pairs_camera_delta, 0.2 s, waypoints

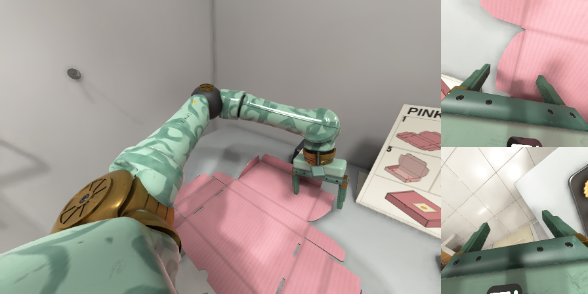R 537 378 -99, 0 86 51, -43 -46 78, 110. L 280 143 428, 19 92 35, -69 -13 71, 97. Base. Head 65 31. Camera 369, 0 -86 -51

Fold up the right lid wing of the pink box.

R: position x=+0 y=+0 z=+2 rotation rx=-0.1 ry=+0.0 rz=+0.0 | L: position x=+8 y=+20 z=+7 rotation rx=+9.0 ry=-5.1 rz=+9.1 grip=+9 | base forward=+0 left=+0 turn_left=+0.1
